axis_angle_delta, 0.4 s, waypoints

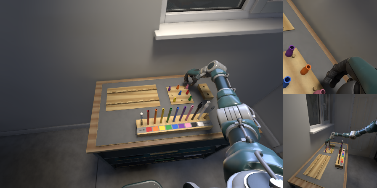R 653 -440 78, 0 0 -100, 94 34 0, 23, tips 15 28 125, 24 66 126, 6 66 125, -10 41 66, -21 39 60. Base. Head -10 52. Camera 128 -19 716, 60 -10 -79, -17 -98 0

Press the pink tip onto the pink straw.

position: -0.1 0.0 -2.4; gripper: 2.4; thumb: 0.0 0.0 0.0; index: -0.1 0.1 0.0; middle: 0.0 0.0 0.0; ring: 0.0 0.0 0.0; little: 0.0 0.0 0.0
base: 0.0 0.0 0.0
